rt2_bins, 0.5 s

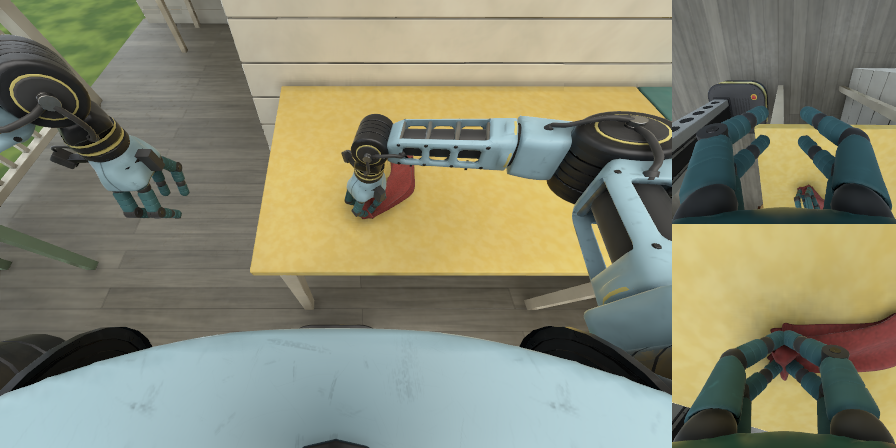R 447 -70 817, 2 -3 -100, 55 -84 3, 0, tips 19 -4 130, 19 5 130, -19 9 131, -19 -8 130. L 362 308 971, 0 0 -100, 100 0 0, 32, tips 18 25 131, 19 -24 131, -19 -24 131, -19 24 131. Base. Head 0 62. Camera 117 1 1343, 47 0 -88, 0 -100 0

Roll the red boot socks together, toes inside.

0 129 126 140 150 143 129 255 128 128 128 128 128 128 128 128 128 128 128 128 128 128 128 128 128 128 180 128 128 128 128 128 128 128 128 128 128 128 128 128 128 128 128 128
